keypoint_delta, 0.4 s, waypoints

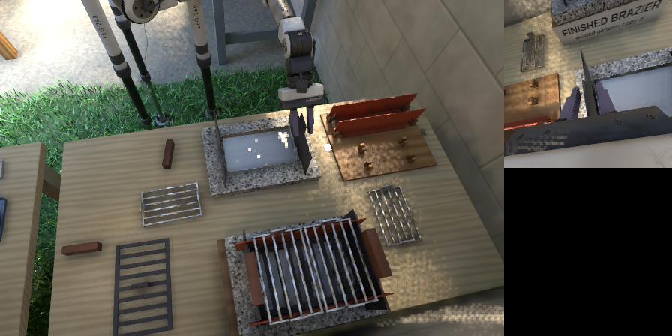R 163 701 452, 15 73 -66, -98 3 -19, 30. Base. Camera 824, 3 90 43, 100 -3 0

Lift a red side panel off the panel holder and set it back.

R505439500509500505510500500 B500500500
